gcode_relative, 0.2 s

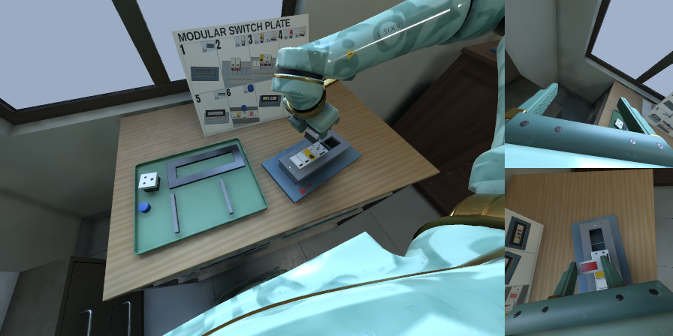R 445 -304 873, 11 -53 -84, -97 -23 2, 43. L 386 428 1150, 81 17 -56, 27 -96 9, 110. Base. Head -23 57. Camera 210 -27 1189, 50 -21 -84, -39 -92 0

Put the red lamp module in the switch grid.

T1 G91 G1 X-10.9 Y-35.7 Z-9.5 A0.0 B-0.7 C-1.2 S32.8
